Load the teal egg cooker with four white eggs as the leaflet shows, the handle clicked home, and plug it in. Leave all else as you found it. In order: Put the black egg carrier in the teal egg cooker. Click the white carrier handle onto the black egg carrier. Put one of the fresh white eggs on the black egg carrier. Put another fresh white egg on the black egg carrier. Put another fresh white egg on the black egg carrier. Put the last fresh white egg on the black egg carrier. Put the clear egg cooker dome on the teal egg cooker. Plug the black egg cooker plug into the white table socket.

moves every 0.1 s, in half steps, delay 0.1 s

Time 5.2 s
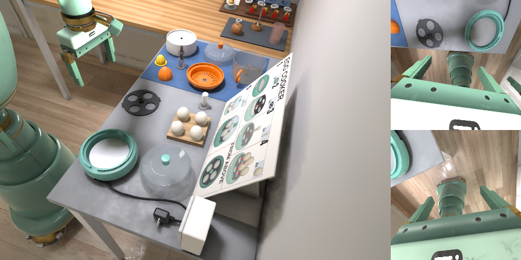C552 R395629320500600500453500412110e346556269 L444606382500600499454499411110e442561454

hold
B502501495
B506502482
R500500500 L500500500 B511503466
B516505451
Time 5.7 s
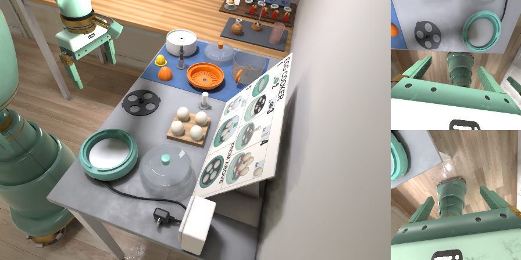C552 R394628318500600500450500414110e345556268 L445606378500600499451499413110e445561452

B520506440
B523507434
B523507434
B520506440
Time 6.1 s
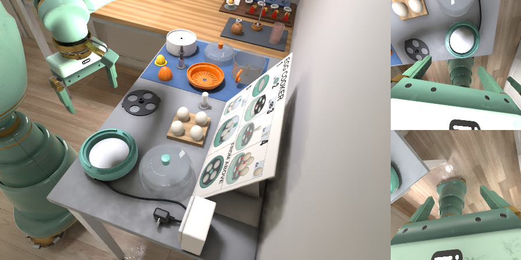C552 R389629306500600500437500422110e331557265 L449606358499600500438499421110e461561429

B517505449
B512504464
B506502481
hold
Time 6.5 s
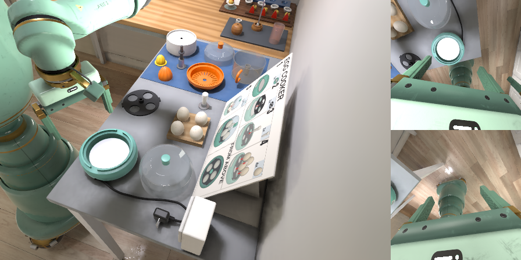C552 R382629295500600500426500433110e319557264 L449606337499600500427499432110e471561407

hold
hold
hold
hold
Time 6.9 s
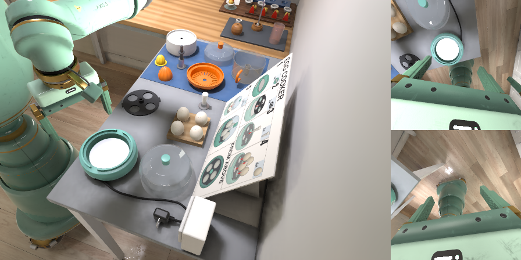C552 R381629295500600500425500433110e318557264 L448606337499600500426499432110e472561405

R500506500e502504499 L498506501e501488502
R498522501e503516497 L498522501e503480503
R498538501e506530494 L502538499e505486502
R500548500e507540491 L502548499501500502500e506502500
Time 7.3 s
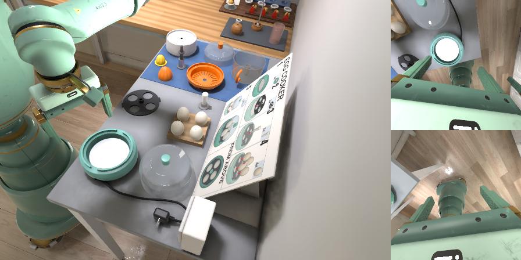C552 R381632296500600500425500433110e318558264 L448610337500600500426500432110e472559406

R502546499e507540491 L500546500e506510498
R499534503e506534492 L499534503e504508499
R497518503 L499516503e502498499
Re501504497 Le498488501
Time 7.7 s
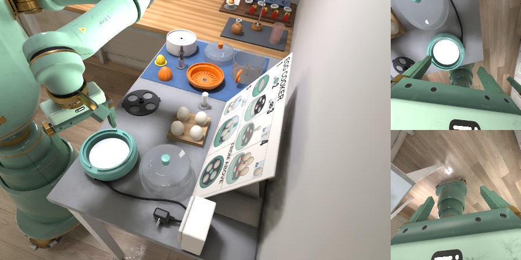C552 R381641295500600500425500433110e320566262 L449618337499600500427499432110e473561406

R500498500 L498498501
hold
hold
hold
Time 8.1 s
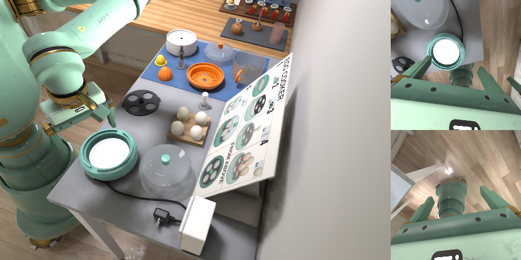C552 R381641296500600500425500433110e320566262 L448618337499600500426499432110e473559406

L505510526499500498494
L509518554499500498484
L514528580
L516534594500500500490
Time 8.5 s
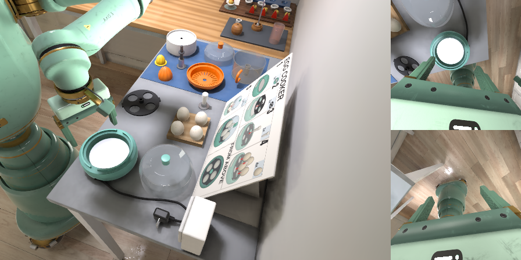C552 R381641295500600500425500433110e320567262 L450621344500600499427500432094e474560411

L518538598
L518538600501500502490
L518536600
L517536602502500499491
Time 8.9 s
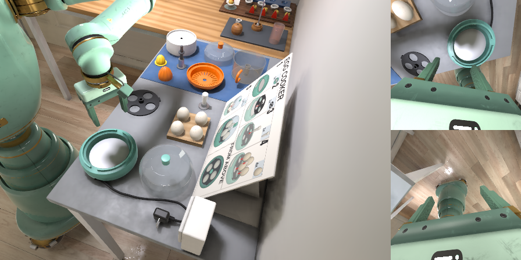C552 R381641295500600500425500433110e320567262 L454629365499600499426499432074e475567432

L517538602
L518538600502500499490
L518538598
L518536600502500499490
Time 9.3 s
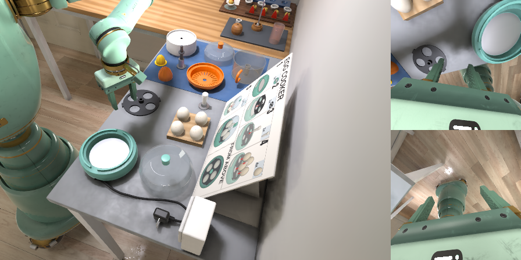C552 R381641296500600500425500433110e320567262 L459637386500600499427499432055e467573456

L518536600
L516538594502500499497
L512538570
L508534542
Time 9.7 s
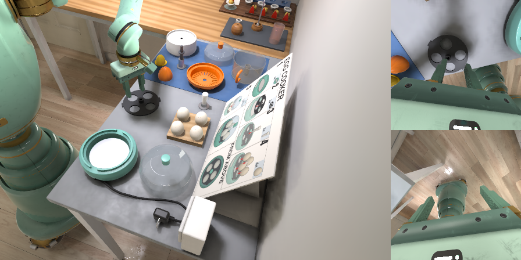C552 R381641296500600500425500433110e320567262 L463646406500600500427500432042e453577475

L504522518
L502508506500500500500
hold
L498498501
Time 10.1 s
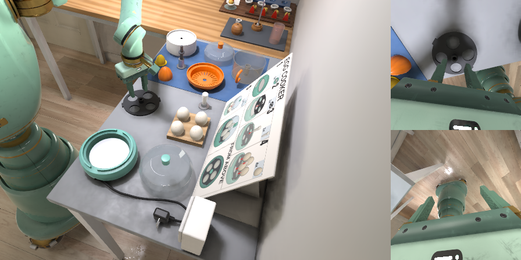C552 R381641295500600500425500433110e320567262 L464650410500600500426500432042e449577479

L500504500
L503534501
L505562502
L503554503
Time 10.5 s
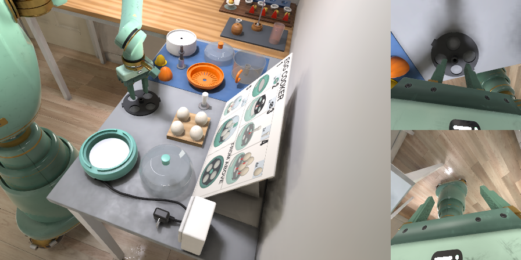C552 R381641296500600500425500433110e320567262 L464655410500600500427500432042e450577479

L501532502
hold
L501502502
L501500502
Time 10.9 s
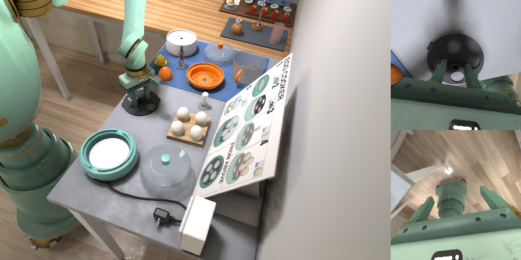C552 R381641296500600500425500433110e320567262 L464661410500600500426500432042e452578476

L500500500500500500460
L499500498500500500460
L500500500500500500463
hold
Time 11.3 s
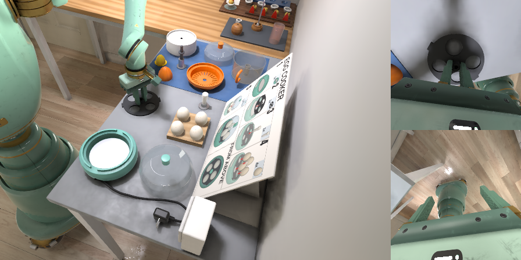C552 R381641296500600500425500433110e320567262 L465661410500600500426500432018e452578476

hold
hold
L499474498
L498448494500496500500
L493440475500484500500
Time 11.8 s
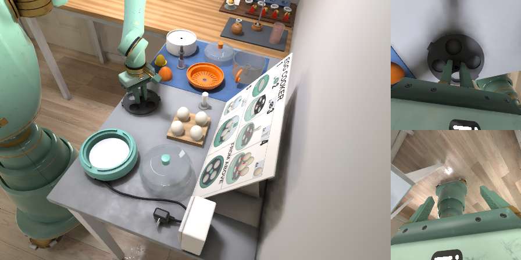C552 R381641296500600500425500433110e320567262 L465657410500600500427500432018e452577477

L490446453500474500500
L489458438500468500500
L488472436500466500500
L485478435500464500500
